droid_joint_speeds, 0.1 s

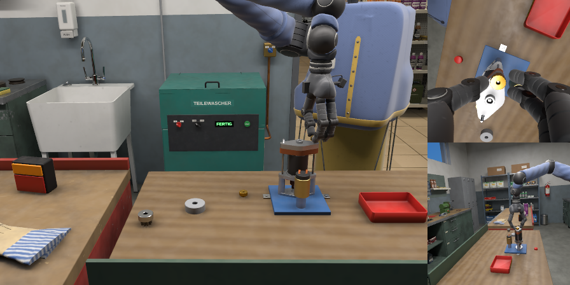R joints 117 14 -105 110 -73 22 137, 641 85 212, 0 0 -100, 65 76 0, 30, tips 0 -27 176, 15 25 178, -15 25 178. Torso joints 674. Base. Camera 1693 438 578, -78 -53 -34, -56 83 -2

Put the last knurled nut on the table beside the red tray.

[0.04, -0.01, -0.07, 0.01, 0.09, 0.01, -0.02, 0.82, 0.000, 0.025, 0.000, 0.000, -0.020, 0.001, 0.000, -0.027, 0.000, -0.004, 0.000, 0.000, 0.00]
